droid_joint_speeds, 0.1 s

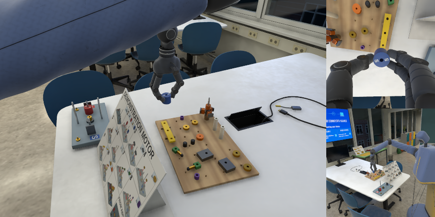R joints 113 40 -121 95 -73 16 2, 822 -311 178, 0 0 -100, -78 63 0, 28, tips 0 -26 176, 15 24 178, -15 25 178. Torso joints 620. Base. Camera 123 -710 650, 71 42 -56, 51 -86 -1

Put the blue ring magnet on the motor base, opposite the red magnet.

[-0.02, -0.16, 0.12, 0.28, 0.04, -0.05, 0.63, 0.91, 0.000, 0.000, 0.000, 0.000, 0.000, 0.000, 0.000, 0.000, 0.000, -0.006, 0.000, 0.000, 0.00]
